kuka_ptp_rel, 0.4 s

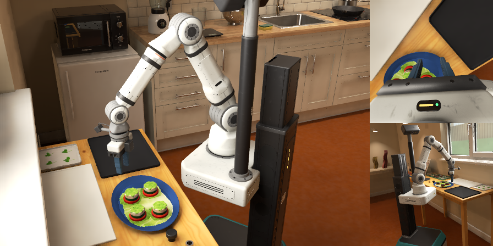R joints -57 21 119 0 40 43, 303 371 78, -1 -1 -100, 23 -97 0, 46. Torso joints 392. Base. Camera -535 1289 870, 47 -76 -45, -85 -52 -1

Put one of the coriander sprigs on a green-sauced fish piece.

PTP_REL {A1 8.70, A2 6.27, A3 -10.88, A4 -0.47, A5 4.75, A6 -15.48}
